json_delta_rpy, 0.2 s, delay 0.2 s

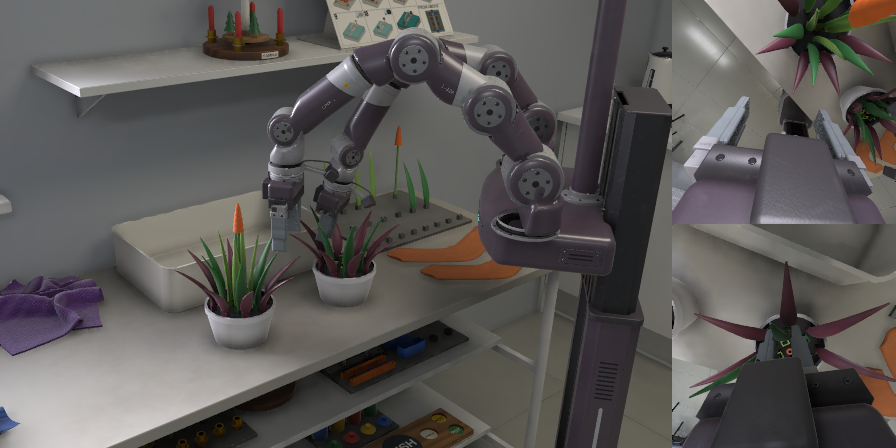R 510 -68 157, 22 -4 -97, -17 -98 0, 22. L 523 238 283, 0 0 -100, 0 -100 0, 94. Base. Camera 143 1649 922, 18 -90 -39, -98 -20 2

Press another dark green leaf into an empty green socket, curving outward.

{"right": {"position": {"x": -0.4, "y": -0.2, "z": 0.3}, "grip": 0.36}, "left": {"position": {"x": -0.2, "y": -0.4, "z": 0.2}}}
